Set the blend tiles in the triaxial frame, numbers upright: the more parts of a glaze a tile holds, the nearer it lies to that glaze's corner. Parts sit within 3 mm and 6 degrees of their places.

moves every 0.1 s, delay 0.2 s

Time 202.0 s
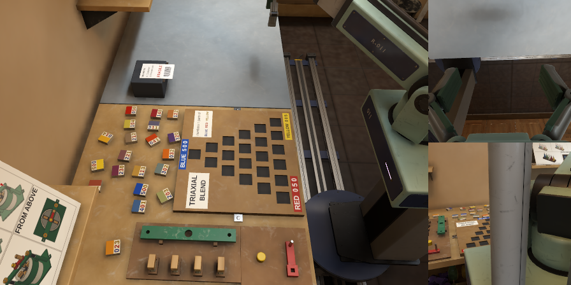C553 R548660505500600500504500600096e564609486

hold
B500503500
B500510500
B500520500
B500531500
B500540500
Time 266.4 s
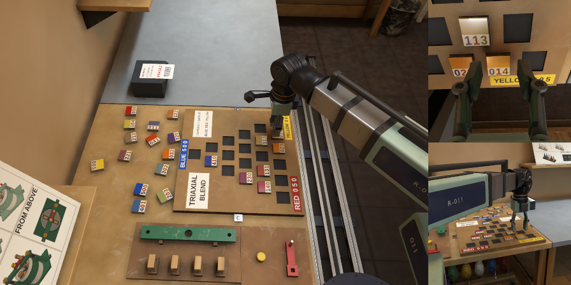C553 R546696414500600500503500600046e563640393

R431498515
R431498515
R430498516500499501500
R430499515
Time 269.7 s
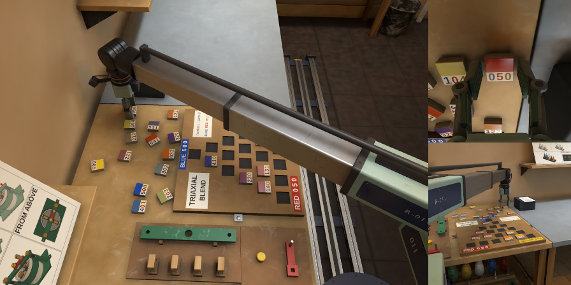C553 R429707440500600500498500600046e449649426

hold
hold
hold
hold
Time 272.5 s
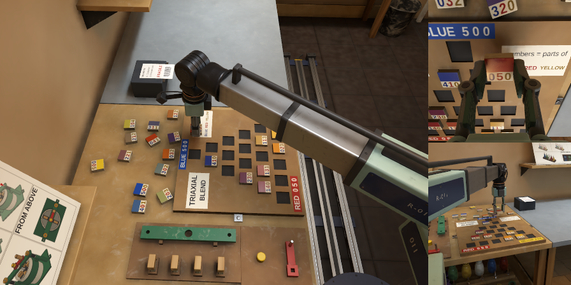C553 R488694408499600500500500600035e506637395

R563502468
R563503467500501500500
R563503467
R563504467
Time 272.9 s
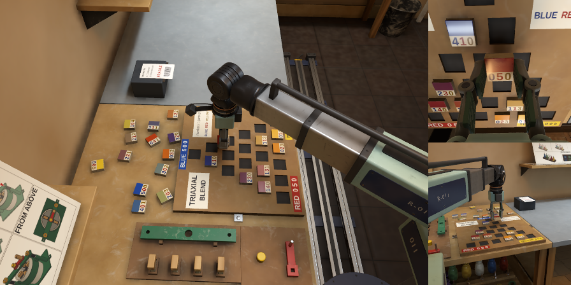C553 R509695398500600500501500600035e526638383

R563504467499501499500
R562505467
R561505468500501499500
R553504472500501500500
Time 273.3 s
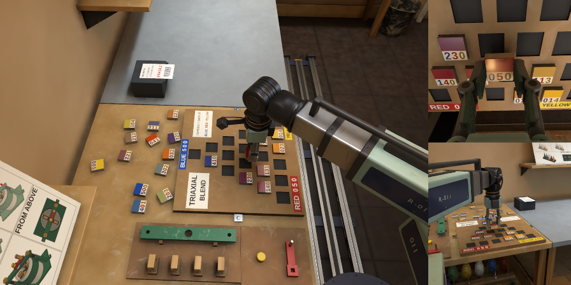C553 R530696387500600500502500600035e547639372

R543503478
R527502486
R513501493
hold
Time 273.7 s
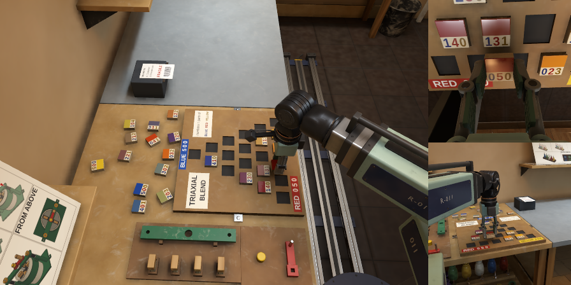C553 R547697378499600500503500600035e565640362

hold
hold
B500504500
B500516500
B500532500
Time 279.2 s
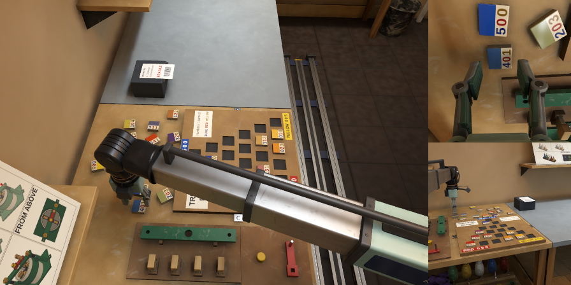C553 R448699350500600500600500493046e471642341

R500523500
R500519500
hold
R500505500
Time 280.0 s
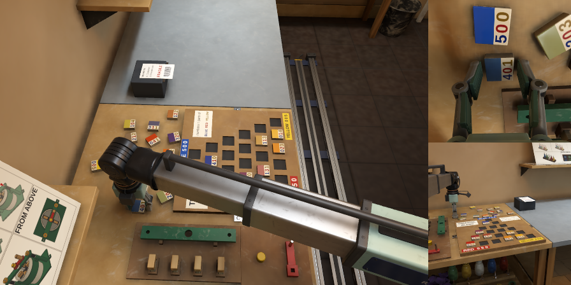C553 R448707350500600500600500493046e471648341

hold
hold
hold
R500489500500500500491
R501479500
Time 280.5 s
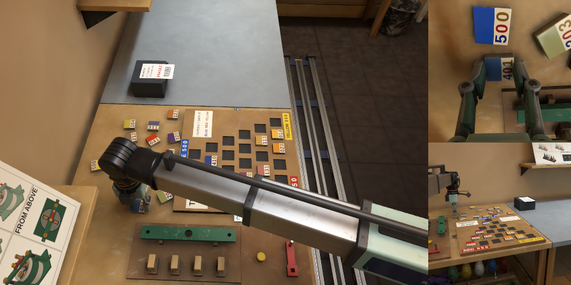C553 R448707350500600500600500493035e471648341

R504470503
R509469508
R518476519
R528485529
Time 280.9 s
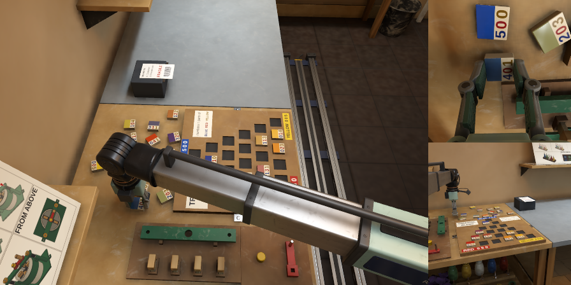C553 R448701350500600500600500493035e471644341

R537493538500499500500
R542496543
R545497545
R546498546500499500500
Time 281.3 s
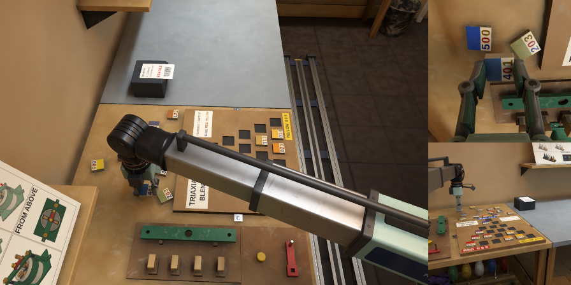C553 R456695358500600500600500494035e479638348

R546500546
R545502546
R545503546
R545505546501499499500
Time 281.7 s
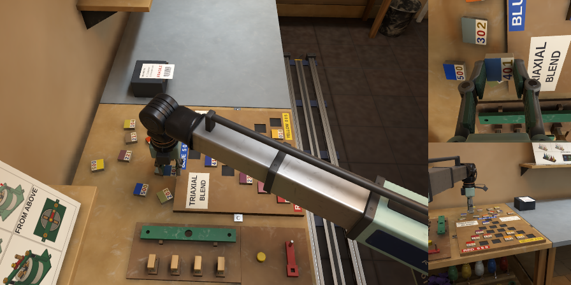C553 R471694373499600500600501495035e493638361

R545506546
R544508544
R539507539500499500500
R531506531
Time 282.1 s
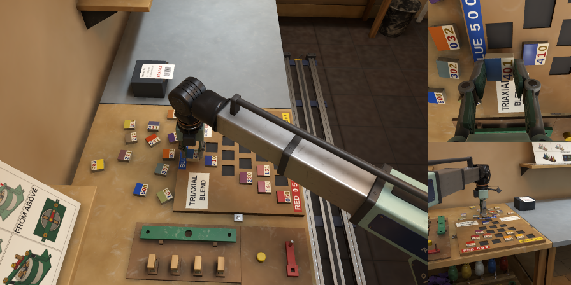C553 R486696389500600500600500496035e506639374

R520504519
hold
R503501503
hold
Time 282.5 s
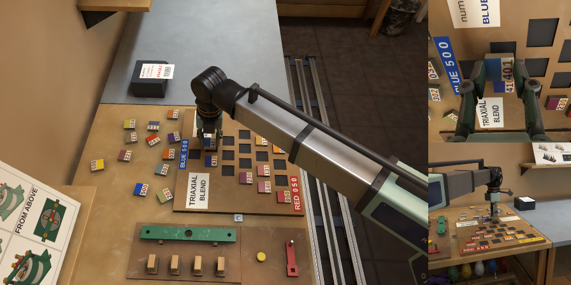C553 R497698400500600500600500496035e516641383

hold
R500508499
R499515499
R499517499
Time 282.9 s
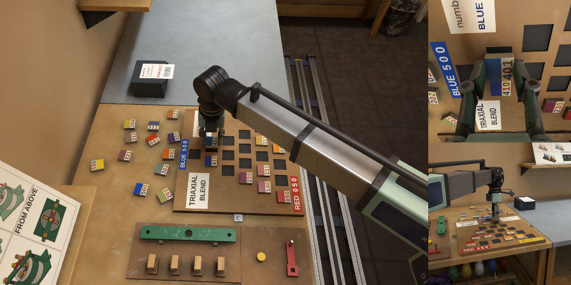C553 R498698401500600500600500497035e517641384

R499514500
R500508500
R500505500500499500510
R500502500500499500504
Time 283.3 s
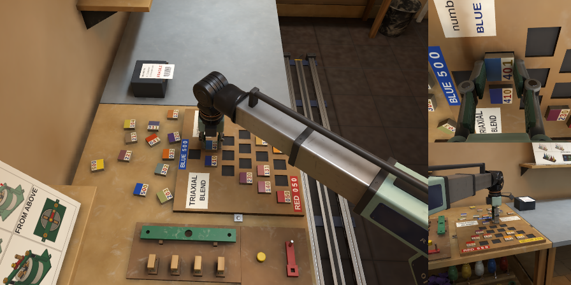C553 R498703400500600500600500497035e516645384

hold
hold
hold
hold
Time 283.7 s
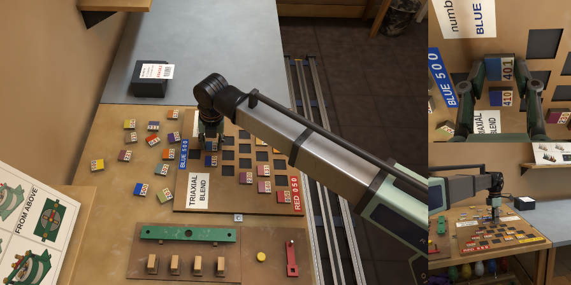C553 R498704400500600500600500497039e516646384

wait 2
R500492500
R500485500
R496478502
R489478505500501500507
R475482512
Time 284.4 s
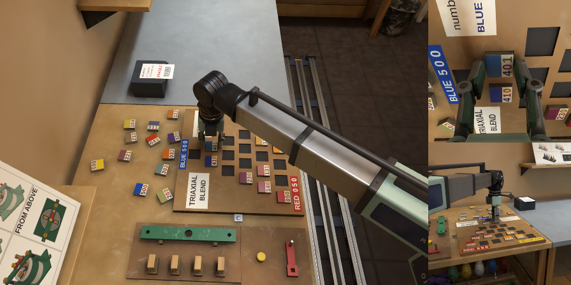C553 R498701400500600500600500497039e516644384

R460489519
R448495525
R440498529
R438501530500501500500
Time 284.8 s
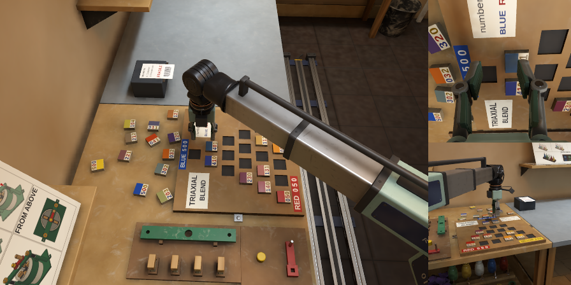C553 R489696404500600500600500497046e510639387

R437503530
R437507530
R438508529
R446509526
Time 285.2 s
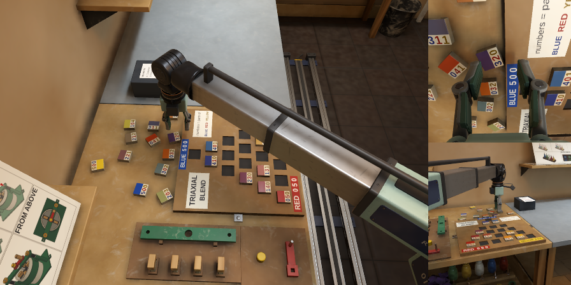C553 R469696414500600500600500496046e491639397

R457508520
R474506512
hold
hold
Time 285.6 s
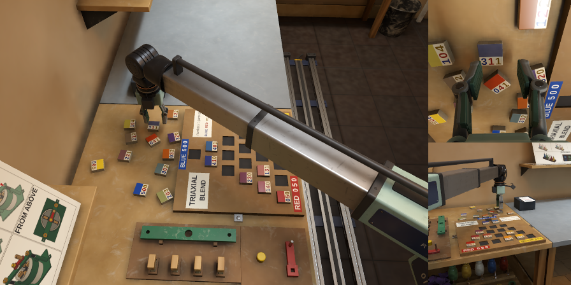C553 R452699423500600500600500496046e472641407

R499499500
hold
R500500500500501500500
R500500500
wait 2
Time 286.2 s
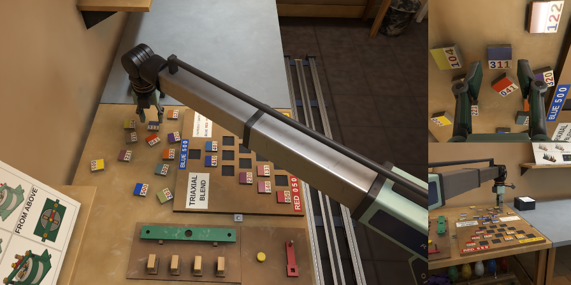C553 R450699423500600500600500495046e469642408

R500511500
R500520500
R500524500
R500519500
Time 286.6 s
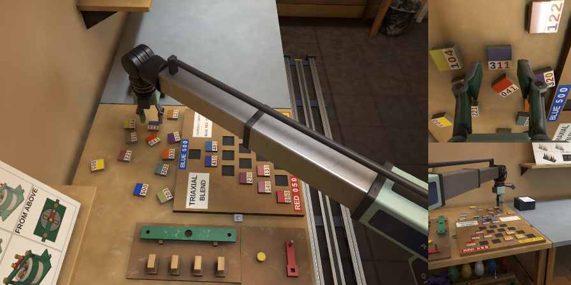C553 R450701423500600500600500495046e469642408

hold
R500505500
hold
R500500500500500500481
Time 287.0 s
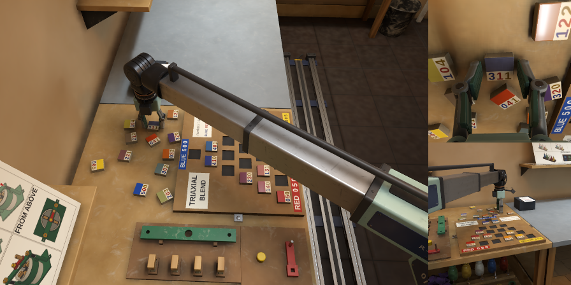C553 R450706423500600500600500495046e469648408

hold
hold
hold
hold
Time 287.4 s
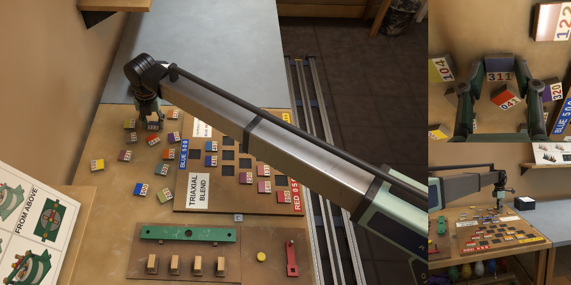C553 R450707423500600500600500495035e469649408

hold
R500500500500500500491
hold
hold
R500489500
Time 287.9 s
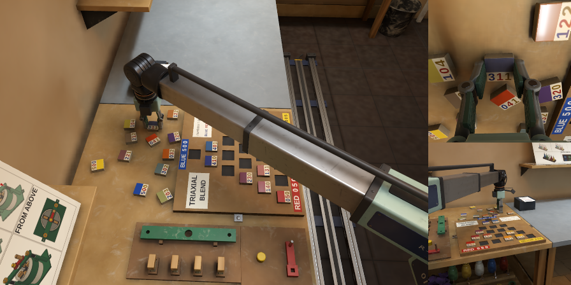C553 R450707423500600500600500495035e469649408

R501479500500499500500
R505469498500497500500
R511469495500492500500
R523476489500483500500
R535485482500474500500
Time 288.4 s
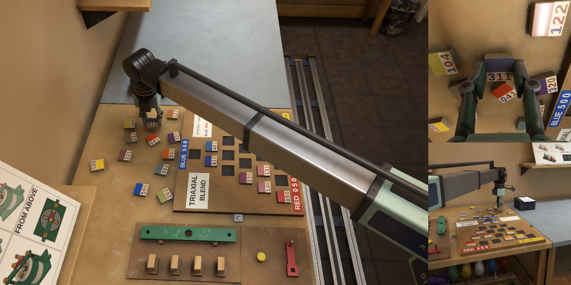C553 R450701423500600500600500496035e470644408

R546493477500466500500
R552496474500462500500
R554497473500460500500
R555498473500459500500
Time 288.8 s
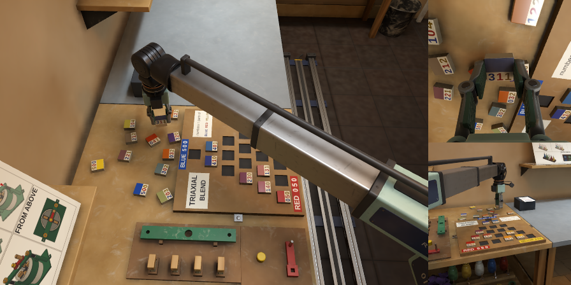C553 R460695418500600500598500521035e479638403

R555500473500458500500
R555501473500458499500
R555503473500458499500
R555505473500459499500
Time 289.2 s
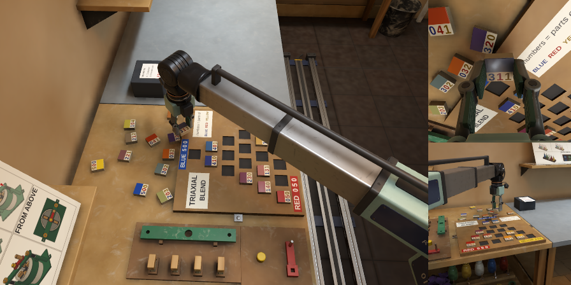C553 R478694409499600500578500563035e497638393

R556507473500459500500
R555508473500460500500
R548507476500464500500
R538506481500471499500
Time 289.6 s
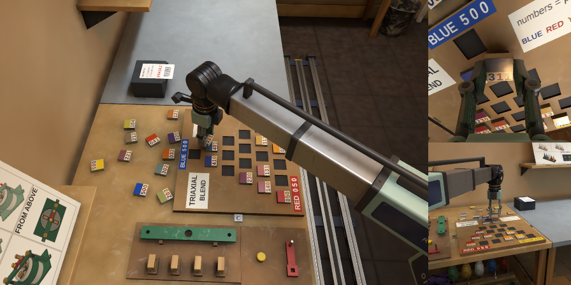C553 R496696400500600500541500591035e515639384

R523504488499482499500
hold
hold
R501500500500499500500
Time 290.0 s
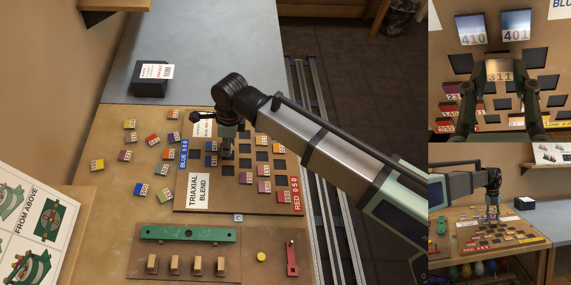C553 R510698393500600500506500600035e528641376

hold
hold
hold
R500508500
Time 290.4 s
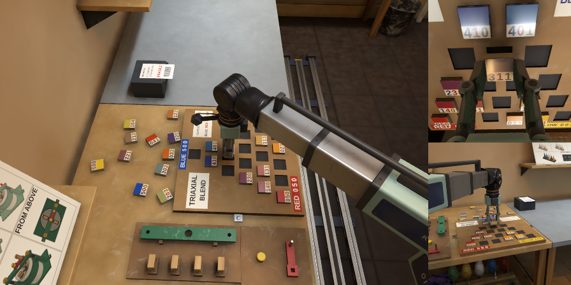C553 R511698393500600500503500600035e529641376

R500515500
R500518500
R500515500
R500509500
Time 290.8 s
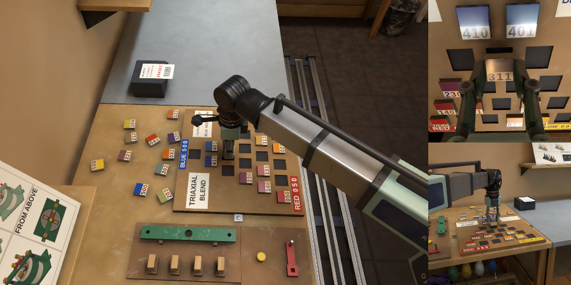C553 R511700393500600500503500600035e529643376

R500505500500500500510
R500502500500500500507
hold
hold
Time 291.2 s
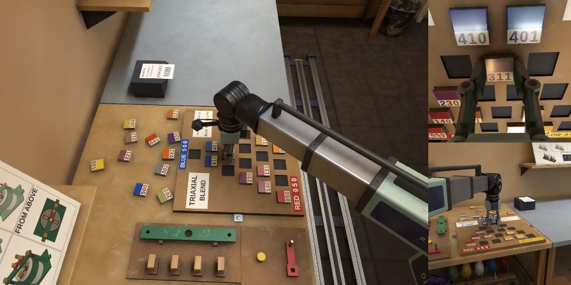C553 R511704393500600500503500600035e529646376

hold
hold
R500492500
R499484500
R495478500
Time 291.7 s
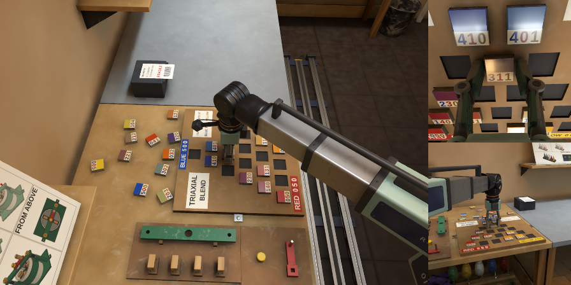C553 R511704393500600500503500600042e529646376

R488477500
R475483501500499500500
R462489502
R450496502500498500500
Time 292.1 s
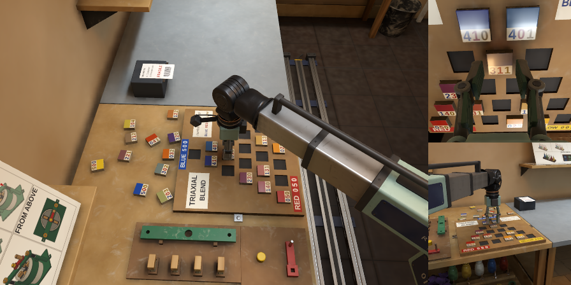C553 R509698393500600500503500600042e528641376

R443499502500498500500
R441501502500498500500
R440503502500498500500
R440506502
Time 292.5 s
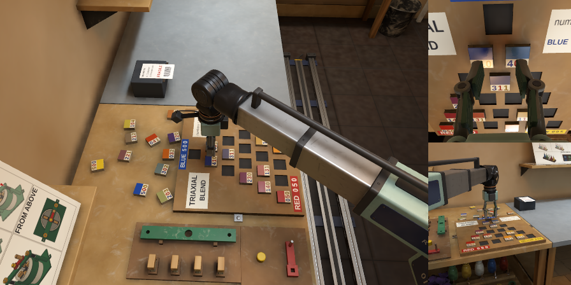C553 R495696394500600500502500600042e514639378

R441508501500498501500
R449508501
R459507501
R475504501
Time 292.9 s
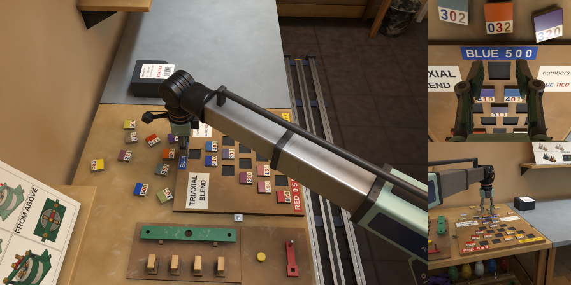C553 R475697394500600500500500600042e495640380

hold
hold
hold
hold
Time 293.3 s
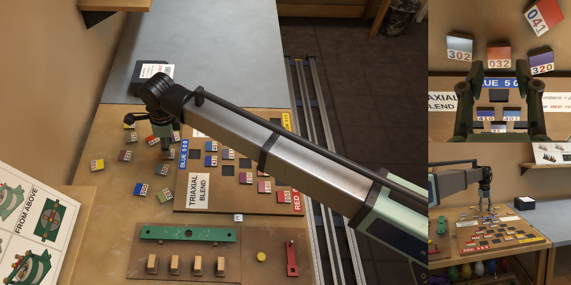C553 R465699395500600500499500600042e485642381

R500511500
R500521499
R500524499
R499519500
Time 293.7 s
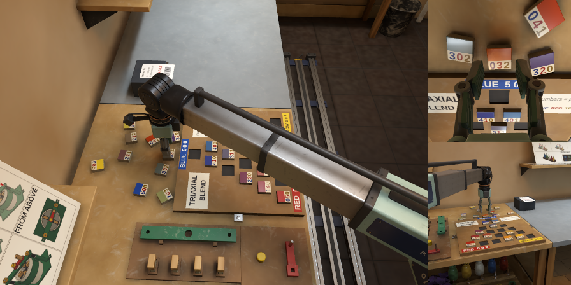C553 R465700395500600500499500600042e485642381

R500510500
R500505500
hold
R500500500500499500485
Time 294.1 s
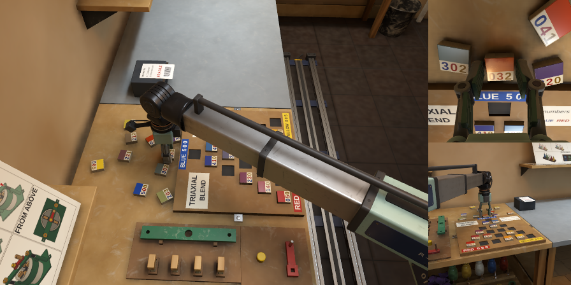C553 R464706395500600500499500600042e485648380

hold
hold
hold
hold
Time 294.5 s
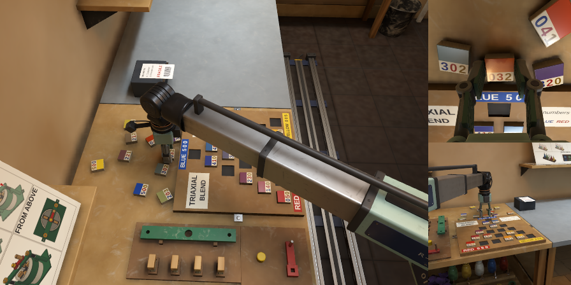C553 R464707395500600500498500600035e485649380

hold
R500500500500500500491
hold
hold
R500489500
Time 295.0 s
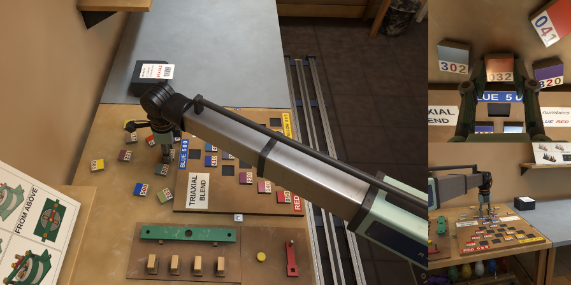C553 R464707395500600500498500600035e485648380

R501479500
R505469499
R512469498500501500500
R527476497
R542485496
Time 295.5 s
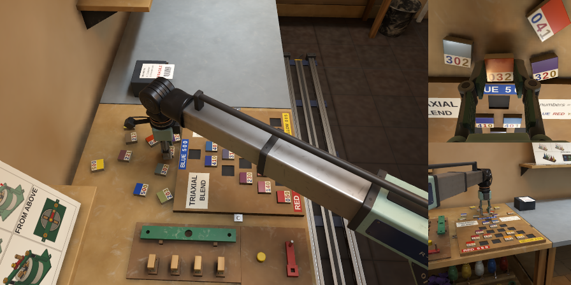C553 R465701395500600500498500600035e486644380

R556493494500501499500
R563496493
R566497492
R567498492500501500500
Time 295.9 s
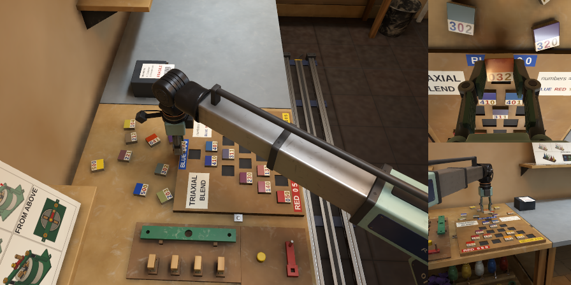C553 R476695393500600500499500600035e497638379

R568499493
R567500492500502500500
R567502492
R567503492
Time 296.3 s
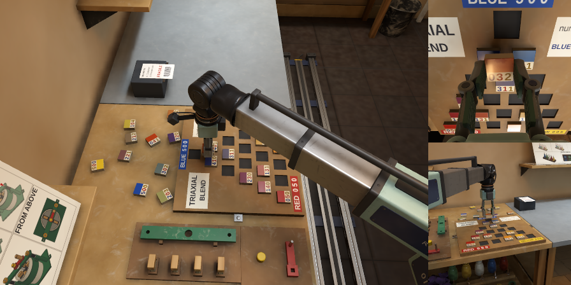C553 R498694391500600500500500600035e518638375

R567504493500501499500
R567505493
R567506492500501499500
R565507492500501500500
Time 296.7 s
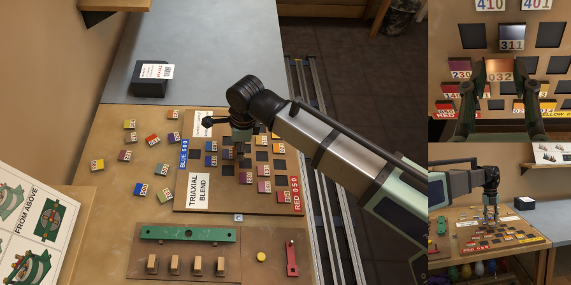C553 R521695388500600500502500600035e539638371

R557507493500501500500
R546506495
R529504497500501499500
hold
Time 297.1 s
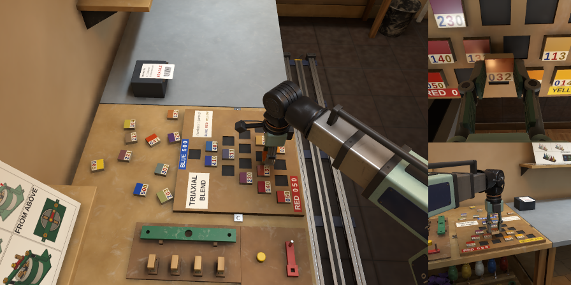C553 R542697385499600500503500600035e559640367

R504500499
hold
hold
hold
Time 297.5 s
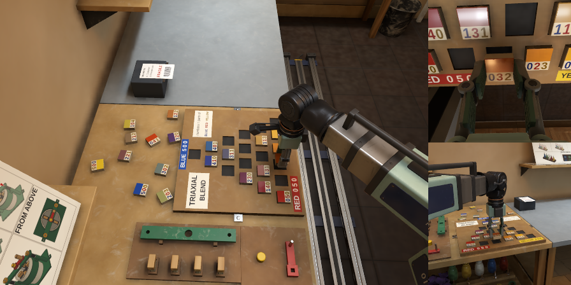C553 R549698385500600500503500600035e565641365

R500508500
R500515500
R500518500
R500515500
R500509500
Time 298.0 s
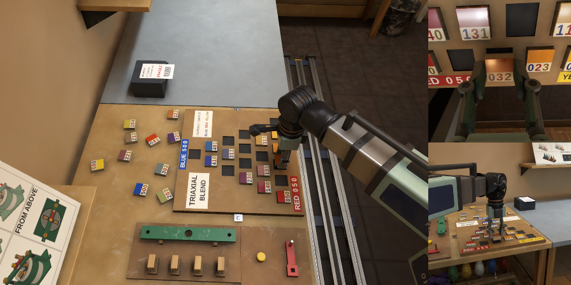C553 R549700384500600500504500600035e565643365

R500505500500500500510
R500502500500500500507
hold
hold
